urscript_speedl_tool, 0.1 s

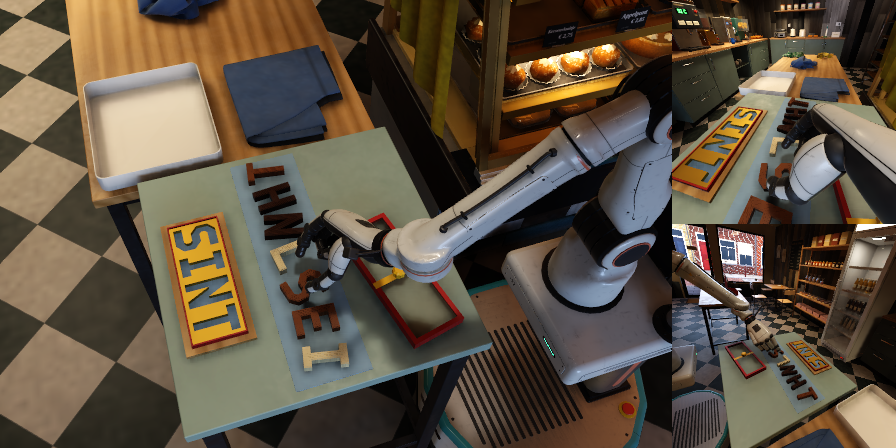R -39 1062 642, -56 82 -15, -28 -1 96, 37, tips 22 26 177, 22 107 178, 9 62 105, -14 57 93, -31 56 84. Base. Camera 1995, 1 82 57, 100 -2 0

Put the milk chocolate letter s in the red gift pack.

speedl(in_tool([-0.030, -0.005, 0.031, 0.00, 0.00, 0.00]), a=5)
rq_move(186)
set_thumb([0.000, 0.000, 0.000])
set_index([0.000, 0.000, 0.000])
set_middle([0.000, 0.000, 0.000])
set_ring([0.000, 0.000, 0.000])
set_little([0.000, 0.000, 0.000])
set_base([0.000, 0.000, 0.00])
